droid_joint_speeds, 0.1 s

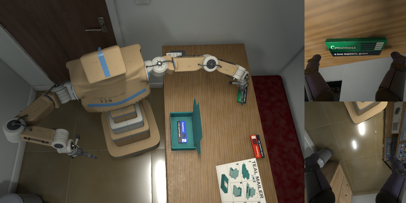R joints 126 45 -120 126 -72 17 107, 326 -293 160, 0 1 -100, 50 87 1, 126, tips 0 -94 133, 0 92 134. L joints 81 85 -123 35 -38 24 30, 195 862 34, 18 32 -93, -86 50 0, 126, tips 0 94 133, 0 -93 134. Torso joints 464. Base. Camera 683 77 1501, -38 9 -92, 29 96 -3

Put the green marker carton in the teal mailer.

[0.00, 0.00, 0.00, 0.00, 0.00, 0.00, 0.00, 0.00, 0.000, 0.000, 0.000, 0.000, 0.000, 0.000, -0.56, -0.12, -0.02, -0.07, 0.58, 0.20, 0.49, 0.00, 0.000, 0.000, 0.000, 0.000, 0.000, 0.000, 0.000, 0.000, 0.000, 0.00]
